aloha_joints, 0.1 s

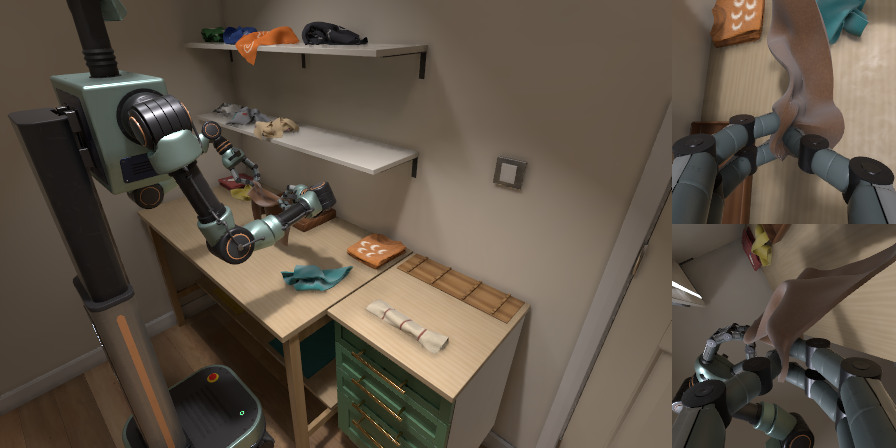R joints 9 10 91 79 -90 124, 478 -77 272, 5 93 -36, -42 -30 -85, 0, tips 0 -6 146, 12 7 148, -12 6 147. L joints 4 0 120 32 -101 6, 478 116 287, 32 -52 -80, -93 0 -37, 0, tips 0 7 143, 12 -10 145, -12 -9 145. Torso joints 869. Base. Camera -213 -1068 816, 60 64 -48, 72 -70 -3
[0.074, -0.001, 2.095, 0.552, -1.756, 0.107, 0.00, 0.000, 0.007, 0.143, 0.012, -0.010, 0.145, -0.012, -0.009, 0.145, 0.153, 0.170, 1.594, 1.371, -1.577, 2.171, 0.00, 0.000, -0.006, 0.146, 0.012, 0.007, 0.148, -0.012, 0.006, 0.147, 0.869, 0.000, 0.000, 0.000]

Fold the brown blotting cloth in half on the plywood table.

[0.076, 0.012, 2.092, 0.564, -1.756, 0.114, 0.00, 0.000, -0.012, 0.131, 0.012, 0.005, 0.138, -0.012, 0.008, 0.137, 0.155, 0.174, 1.594, 1.371, -1.580, 2.212, 0.00, 0.000, 0.021, 0.129, 0.012, -0.017, 0.135, -0.012, -0.016, 0.135, 0.869, 0.000, 0.000, 0.000]
